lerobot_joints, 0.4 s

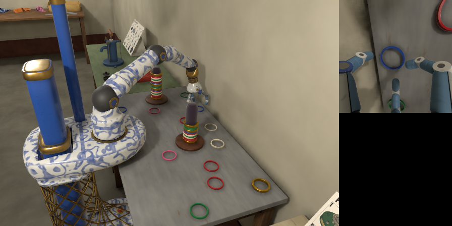R joints -33 65 -3 56 -7 54 -113, 626 300 41, 15 -8 -98, -84 52 -17, 67, tips 0 -61 144, 27 15 132, -27 16 132. Torso joints 557. Base. Camera -9 -990 837, 29 80 -52, 95 -33 2
{"j1.pos": -32.8, "j2.pos": 65.4, "j3.pos": -3.3, "j4.pos": 55.7, "j5.pos": -7.1, "j6.pos": 54.1, "j7.pos": -112.9, "grip.pos": 47, "thumb_x.pos": 0.0, "thumb_y.pos": -61.1, "thumb_z.pos": 144.4, "index_x.pos": 27.0, "index_y.pos": 15.4, "index_z.pos": 132.3, "middle_x.pos": -27.3, "middle_y.pos": 16.2, "middle_z.pos": 132.3, "t1.pos": 557.1, "forward.pos": 0.0, "left.pos": 0.0, "turn_left.pos": 0.0}

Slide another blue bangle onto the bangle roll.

{"j1.pos": -32.9, "j2.pos": 66.9, "j3.pos": -3.2, "j4.pos": 55.0, "j5.pos": -7.2, "j6.pos": 53.3, "j7.pos": -112.6, "grip.pos": 51, "thumb_x.pos": 0.0, "thumb_y.pos": -69.0, "thumb_z.pos": 146.8, "index_x.pos": 27.6, "index_y.pos": 15.9, "index_z.pos": 131.8, "middle_x.pos": -27.5, "middle_y.pos": 16.8, "middle_z.pos": 132.8, "t1.pos": 557.1, "forward.pos": 0.0, "left.pos": 0.0, "turn_left.pos": 0.0}
